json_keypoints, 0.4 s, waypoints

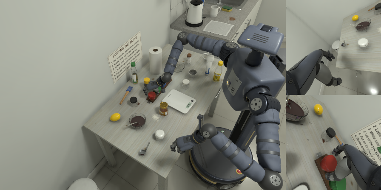R 572 -281 809, 1 -17 -99, 99 -17 4, 70, tips 15 4 124, 24 89 125, 7 89 125, -10 40 65, -21 39 57. L 461 283 952, 0 -1 -100, -100 10 0, 70, tips 15 -4 124, 23 -89 126, 6 -89 125, -10 -40 66, -22 -39 59. Base. Camera 644 791 1957, 0 -68 -73, -99 8 -7
{"right": {"points": [571.6, -260.3, 927.0, 527.9, -273.5, 807.2, 616.9, -288.4, 810.4], "thumb": [14.9, 4.0, 124.2], "index": [24.1, 89.3, 125.5], "middle": [6.8, 89.2, 125.0], "ring": [-9.6, 40.4, 65.2], "little": [-21.4, 38.9, 57.5]}, "left": {"points": [461.5, 283.9, 1072.1, 416.4, 287.6, 952.2, 506.3, 278.6, 952.1], "thumb": [15.2, -4.1, 124.1], "index": [23.4, -89.4, 125.5], "middle": [6.3, -89.4, 125.5], "ring": [-9.8, -40.5, 65.8], "little": [-21.5, -38.9, 59.1]}, "base": [0.0, 0.0, 0.000]}

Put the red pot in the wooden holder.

{"right": {"points": [543.4, -264.5, 981.8, 500.5, -276.1, 861.6, 590.1, -285.5, 864.3], "thumb": [14.6, 3.6, 124.1], "index": [24.0, 89.5, 125.5], "middle": [6.8, 89.0, 125.0], "ring": [-9.6, 39.8, 66.2], "little": [-21.4, 38.9, 59.5]}, "left": {"points": [461.3, 283.9, 1072.2, 416.2, 287.6, 952.3, 506.1, 278.6, 952.2], "thumb": [15.2, -4.4, 124.2], "index": [23.2, -90.0, 125.9], "middle": [6.3, -89.7, 125.5], "ring": [-9.8, -40.0, 66.3], "little": [-20.8, -39.0, 58.5]}}
